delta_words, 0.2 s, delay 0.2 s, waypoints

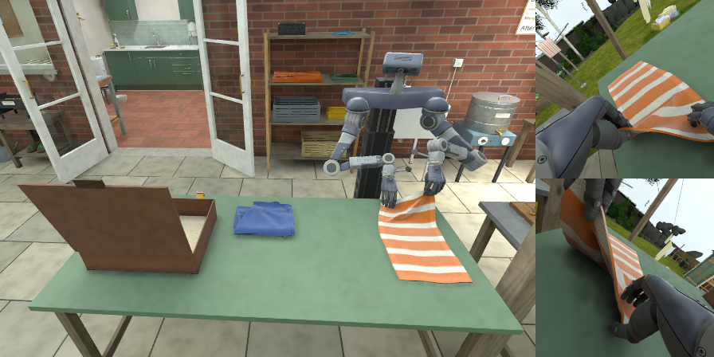R 632 922 1238, 1 96 -27, -23 -26 -94, 44, tips 15 17 124, 21 76 126, 4 77 125, -13 75 122, -28 77 109. L 757 811 1175, -11 99 -7, 18 9 98, 0, tips 16 -40 125, 21 -52 126, 5 -51 126, -13 -47 122, -27 -49 110. Base. Camera 1744, -1 52 85, 100 2 0

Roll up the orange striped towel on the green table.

R near 2 tipaway 0 close 21t502519496i500490498m500494498r500496500l500495500 L right 0 tipaway 0t504465483i498520491m500510495r500500500l500500500 B500500500
